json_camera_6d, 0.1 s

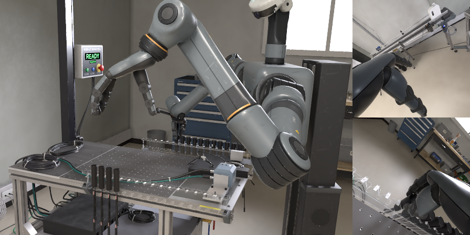R 3 101 1938, -2 98 21, 35 -19 92, 18, tips 17 28 123, 25 63 125, 6 62 125, -14 43 56. L -112 -19 801, -3 98 21, 100 4 -3, 96, tips 17 13 122, 29 -106 123, 6 -107 125, -18 -107 121. Base. Camera 570, 3 -98 -21
{"right": {"position": [0.003, 0.101, 1.938], "rotation": [-0.937, -0.095, 0.337, 0.350, -0.189, 0.918], "gripper": 0.018, "thumb": [0.017, 0.028, 0.123], "index": [0.025, 0.063, 0.125], "middle": [0.006, 0.062, 0.125], "ring": [-0.014, 0.043, 0.056]}, "left": {"position": [-0.112, -0.019, 0.801], "rotation": [0.034, -0.212, 0.977, 0.999, 0.038, -0.026], "gripper": 0.096, "thumb": [0.017, 0.013, 0.122], "index": [0.029, -0.106, 0.123], "middle": [0.006, -0.107, 0.125], "ring": [-0.018, -0.107, 0.121]}, "base": [0.000, 0.000, 0.000]}

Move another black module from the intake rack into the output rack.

{"right": {"position": [0.003, 0.105, 1.936], "rotation": [-0.937, -0.096, 0.337, 0.350, -0.189, 0.918], "gripper": 0.002, "thumb": [0.019, 0.050, 0.116], "index": [0.024, 0.051, 0.121], "middle": [0.006, 0.051, 0.120], "ring": [-0.013, 0.043, 0.056]}, "left": {"position": [-0.113, -0.019, 0.801], "rotation": [0.034, -0.212, 0.977, 0.999, 0.036, -0.026], "gripper": 0.096, "thumb": [0.017, 0.013, 0.122], "index": [0.029, -0.106, 0.123], "middle": [0.006, -0.107, 0.125], "ring": [-0.018, -0.107, 0.121]}, "base": [0.000, 0.000, 0.000]}
